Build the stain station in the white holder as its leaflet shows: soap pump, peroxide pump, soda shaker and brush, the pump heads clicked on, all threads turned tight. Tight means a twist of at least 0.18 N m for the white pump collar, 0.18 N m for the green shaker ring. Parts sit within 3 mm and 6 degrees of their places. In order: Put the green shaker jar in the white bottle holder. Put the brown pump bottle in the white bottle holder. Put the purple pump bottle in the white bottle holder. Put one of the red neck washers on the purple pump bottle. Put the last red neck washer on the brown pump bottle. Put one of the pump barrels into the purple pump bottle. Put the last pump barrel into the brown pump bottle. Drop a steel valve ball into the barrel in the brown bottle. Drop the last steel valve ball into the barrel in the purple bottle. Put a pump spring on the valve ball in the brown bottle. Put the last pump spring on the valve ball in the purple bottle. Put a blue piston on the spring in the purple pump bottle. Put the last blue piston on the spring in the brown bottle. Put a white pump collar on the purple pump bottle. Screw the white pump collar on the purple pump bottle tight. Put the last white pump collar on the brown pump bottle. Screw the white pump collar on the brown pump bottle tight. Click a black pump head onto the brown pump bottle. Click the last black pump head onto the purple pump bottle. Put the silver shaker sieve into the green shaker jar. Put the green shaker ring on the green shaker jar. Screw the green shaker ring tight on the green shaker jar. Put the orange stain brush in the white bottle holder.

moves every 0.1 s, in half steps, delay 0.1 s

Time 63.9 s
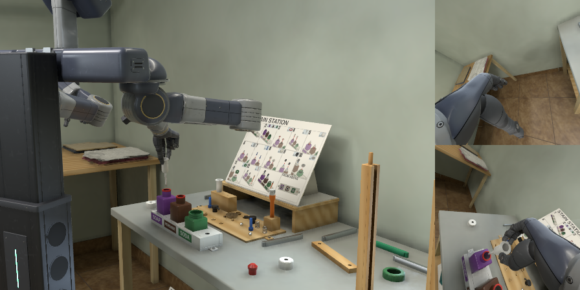C509 R454579656504598520518480596024t515527624i524566625m506566625r490543556l478542551e521535591 L356557736500600500456500410096t515512623i521394624m504394625r487393622l472396602e393539670

hold
hold
hold
R500518500502500500500
R501538504
R501550506e494524499
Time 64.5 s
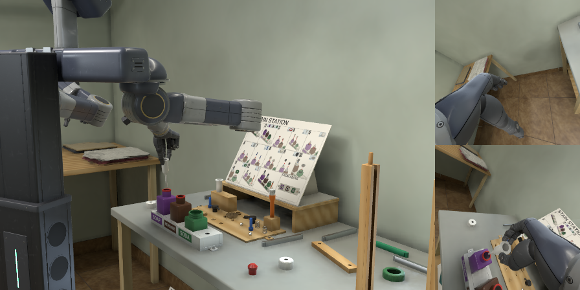C509 R455580656504598520518480596024t515527624i524566625m506566625r490543556l478542551e521536591 L356557736500600500456500410096t515512623i521394624m504394625r487393622l472396602e393539670

R501552508e496522499
R501548506e496524497
R500540502e496522497
R500526500
R500518500
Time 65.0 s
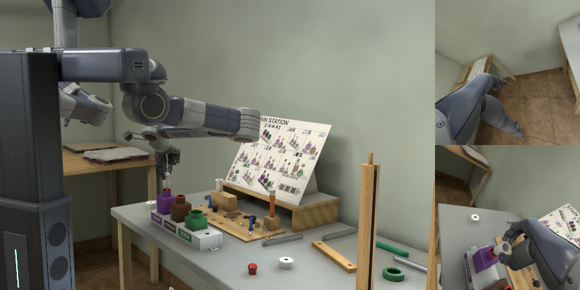C509 R455594658504598520518480596024t515527624i524566625m506566625r490543556l478542551e520543590 L356557736500600500456500410096t515512623i521394624m504394625r487393622l472396602e393539671

R500512500
R500508498
R500506498
R500506498498500500500
R500508500494500501500
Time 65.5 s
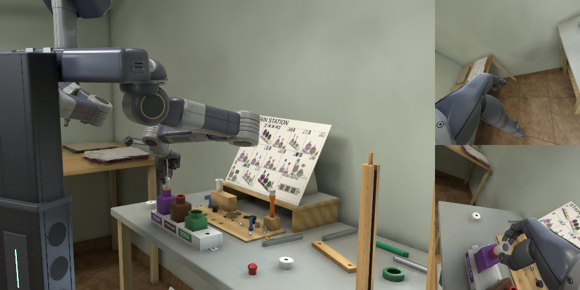C509 R455597659504598520518479596024t515527624i524566625m506566625r490543556l478542551e519545590 L356557736500600500456500410096t515512623i521394624m504394625r487393622l472396602e393539671

R501508504488500502500
R503510508482502504500
R503514510478500505500
R501518508482500504500e494486517
R501518506488500504500t499506499i500496500
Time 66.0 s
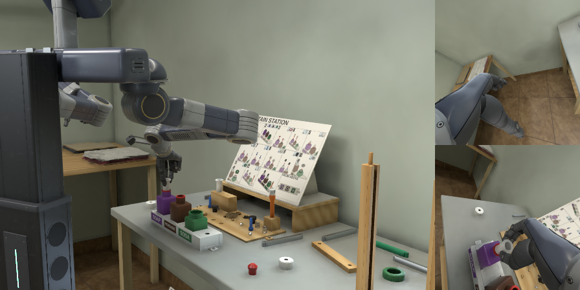C509 R455601660501600505519494598017t516531623i523564624m506563624r490543556l478542551e518542593 L356557736500600500456500410096t515512623i521394624m504394625r487393622l472396602e393539670

R500520500492500501500
R500522498
R500518498t500508498i499495499m500495499
R500512498
R499512496500500500500
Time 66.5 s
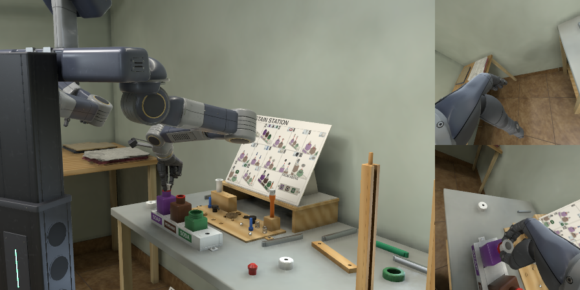C509 R455605661500600501519499598016t515531624i524562625m506562623r490543556l478542551e517543594 L356557736500600500456500410096t515512623i521394624m504394625r487393622l472396602e393539670

Rt501508498m500497500
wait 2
R501508496t501506498i500497499m500498500
R501506494t500502500i500499500m500499500
Rt500499500i500501500m500501500
R499506496t500498500i500502500m500502500
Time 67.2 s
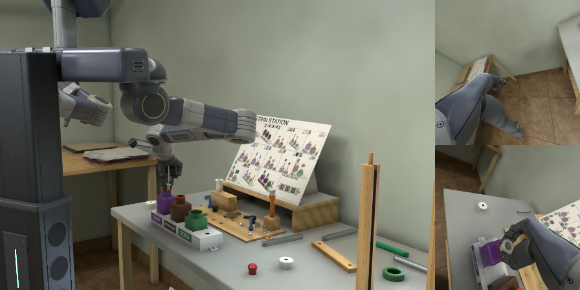C509 R455605661500600501519499598017t515530624i524563625m506562623r490543556l478542551e517544594 L356557736500600500456500410096t515512623i521394624m504394625r487393622l472396602e393539670

Rt500497500i500504500m500504500
Rt500495500i500505500m500505501
Rt500485501i500515500m500516502r500498504l500499504
Rt500478500i500518500m500525503r500499504l500499503
Rt500485500i500514500m500527502r500498507l501498506
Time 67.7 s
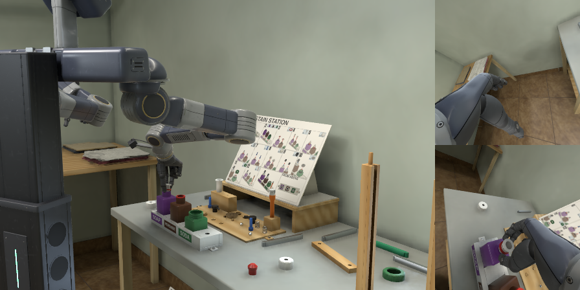C509 R455606661500600501519499598045t515517624i524577625m506577625r490541559l478541553e517544594 L356557736500600500456500410096t515512623i521394624m504394625r487393622l472396602e393539670

R500496498t500494500i500506500m500509501l500500503
R499476496m500498500r500500504l500500503
R499456496r500500502l500500502
R502446498m500496500r500500502e507466505
R500442498e505462507
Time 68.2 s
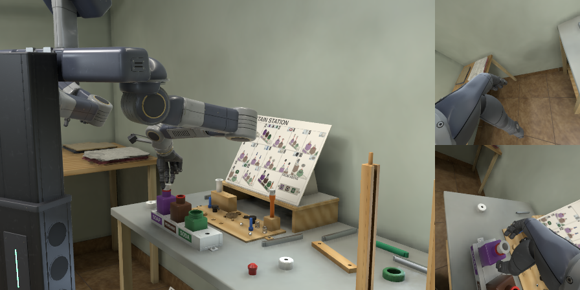C509 R455600661500600501519499598058t515510624i524583625m506585625r490541564l478540558e518542594 L356557736500600500456500410096t515512623i521394624m504394625r487393622l472396602e393539670

R500444498r500500502l501500501e506468503
R500452498e503474504
R500472498
Rl500499501
R500498498
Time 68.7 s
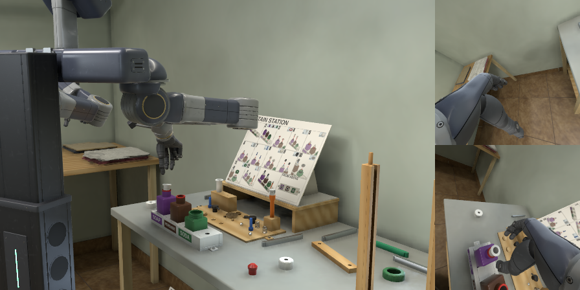C509 R455589661500600501519499598058t515510624i524583625m506583625r490541566l479539560e519534595 L356557736500600500456500410096t515512623i521394624m504394625r487393622l472396602e393539671

hold
R502500498t500504500i500495500m500496500
R502514502495500505500t500505500m500495500
R505530507487500508500t500501500i500499500m501500500
R505534509485500508500t501505500i500498500m500498500r500500499l500500499
R503534508487500508500t500502500r500499500l501500500
R500530502t500504500m500497500r500500499
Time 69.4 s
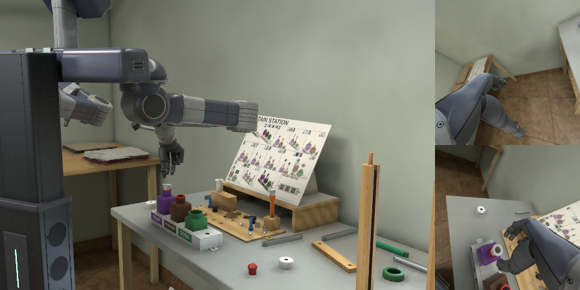C509 R456595663495600492519509598049t515515624i524579625m506580625r490541566l478539559e518538595 L356557736500600500456500410096t515512623i521394624m504394625r487393622l472396602e393539671

R499528496t500499500i499500500m501500500r499500500
R499528494500500500500t500499500i499500500m500499500r499500500e498512498
R499526494t500499500i500500501e498506500
R497516496i501500500e498508500
R498504498r501500500e500504500
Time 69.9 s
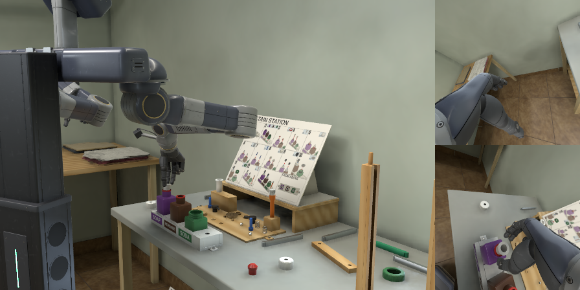C509 R456602662494599490519511598047t515516624i523578625m506578625r489540566l479539560e518540595 L356557736500600500456500410096t515512623i521394624m504394625r487393622l472396602e393539670

R500498498
hold
Rt500504500i500496500m500496500
Rt500505500i500495500m500495500
Rm500495500
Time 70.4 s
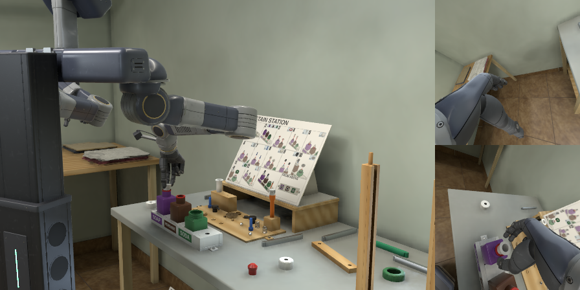C509 R456603662494599490519511598041t515518624i524575625m506574625r490540566l479539560e518541595 L356557736500600500456500410096t515512623i521394624m504394625r487393622l472396602e393539671

Rt500504500i500495500m500495500
Rt500504500i500495500m500495500
Rt500504500i500495500m500495500
Rt500504500i500495500m500495500
Rt500504500i500495500m500495500
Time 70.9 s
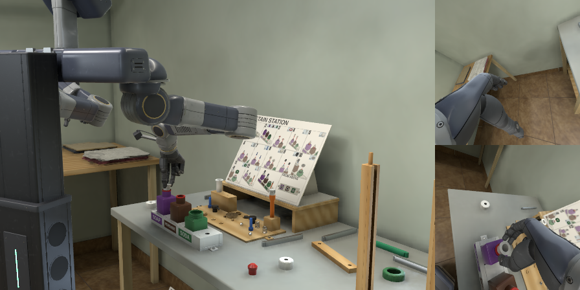C509 R456603662494599490519511598029t515523624i524568625m506568625r490540566l479539560e518541595 L356557736500600500456500410096t515512623i521394624m504394625r487393622l472396602e393539671

Rt500504500i500495500m500495500
Rt500499500i500495500m501500500
Rt500504499i499499500m500498499
Rt501510498i499498499m500497498r500500498l500500498
Rt501512497m500496498r500500497l500500497
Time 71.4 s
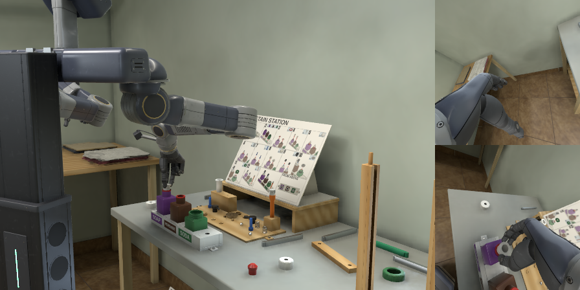C509 R456602662494599490519511598025t515525624i524565626m506565625r490540566l479539559e518541595 L356557736500600500456500410096t515512623i521394624m504394625r487393622l472396602e393539671

Rt501509498
Ri499496499m500496499r500500497l501500497
Rt500507499r500500497
Rl501501498
Rr499500497l500500498
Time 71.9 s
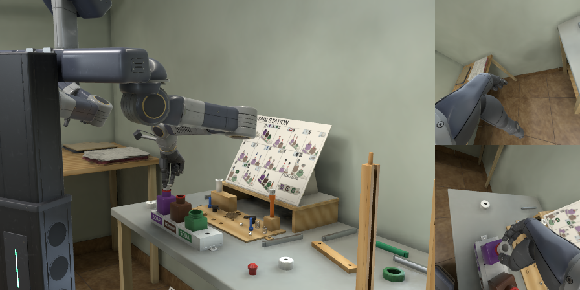C509 R456603662494599490519511598025t515525624i524565625m506565625r491540561l480539555e518541595 L356557736500600500456500410096t515512623i521394624m504394625r487393622l472396602e393539671

hold
Rr500500497l500500498
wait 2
R499508492513500494500r500501499l500501499
R496514488525500489500
R496514488517500492500t500508498r499501499
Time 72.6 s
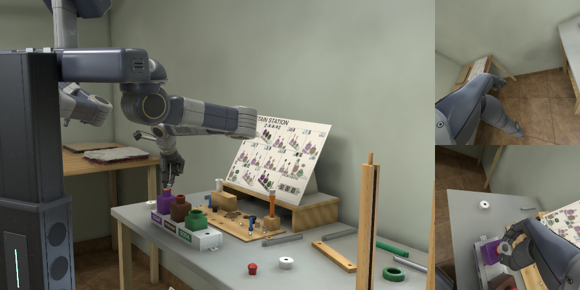C509 R456604662497600496519504598023t515526624i524565625m506565625r491540558l479540552e518543593 L356557736500600500456500410096t515512623i521394624m504394625r487393622l472396602e393539671

R497508494t500503499r499501499l500501499
R500508498t500505499i500496499m500496499
R500510498r500502499
Rt500507499i500496499l500501500
Rt501508498
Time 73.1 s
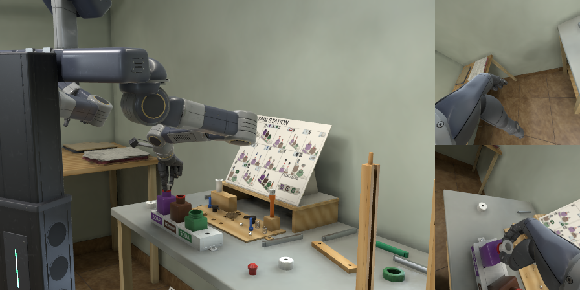C509 R456605661499600502519498598017t515530624i524561625m506561624r490543556l478542551e518544593 L356557736500600500456500410096t515512623i521394624m504394625r487393622l472396602e393539671

Rt501509498m500497500
Ri499496499m500496500
Rt500507499i500497500m500497500
R499506496t500502500i500499500m500499500
R499504496t500499500i500501500m500501500
R499502496t500498500i500503500m500502500
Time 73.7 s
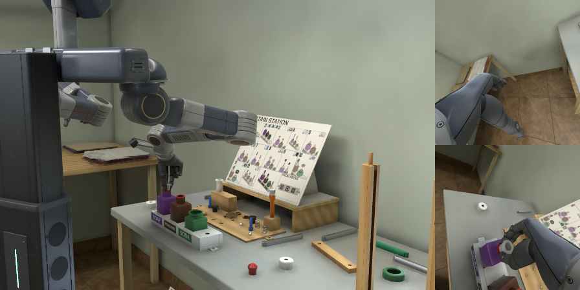C509 R456605661499600502519498598018t515529624i524562625m506562624r490543556l478542551e518544593 L356557736500600500456500410096t515512623i521394624m504394625r487393622l472396602e393539671

Rt500497500i500504500m500504500
Rt500496500i500505500m500505501
Rt500487500i500513500m500516501r500499502l501498502
Rt500483500i500517500m500524501r500498506l500499503
Rt500487500m500522501r500499504l501498506
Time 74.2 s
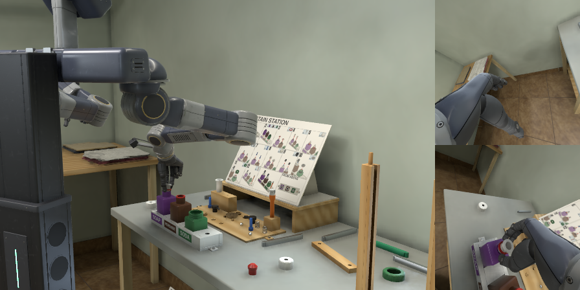C509 R456605661499600501519499598037t515520624i524572625m506572624r490542557l478541552e518545593 L356557736500600500456500410096t515512623i521394624m504394625r487393622l472396602e393539671

Ri500508500m500508500r500499503l500499503
R500496498m500499500r500500502l501498503
R500478498l500499503
R500458498r500500502e505474505
R500446498r500500502e507466505
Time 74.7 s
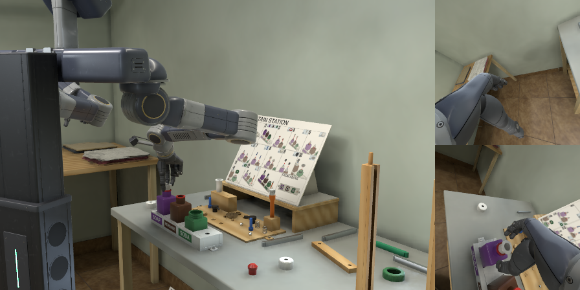C509 R456601661499600501519499598058t515510624i524583625m506584625r490541563l478539558e518542593 L356557736500600500456500410096t515512623i521394624m504394625r487393622l472396602e393539671

R498442498r500500502e507466505
R498446498r500500502l501500501e505470505
R500454498e503478504
R500472498e502486502
R500490498
